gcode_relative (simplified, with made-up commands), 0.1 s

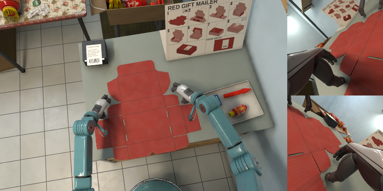R 623 -204 821, 15 10 -98, 88 44 17, 57, tips 15 11 124, 21 83 126, 4 82 125. L 624 164 821, 15 -10 -98, -88 45 -18, 57, tips 15 -11 124, 21 -83 126, 4 -83 125. Base. Camera 302 35 1952, 30 -6 -95, -18 -98 0

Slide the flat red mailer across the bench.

T1 G91 G1 X-6.0 Y6.2 Z-1.0 A0.0 B0.1 C0.5 S57.2
T2 G91 G1 X-4.8 Y-3.2 Z-1.0 A0.1 B0.5 C0.0 S57.9
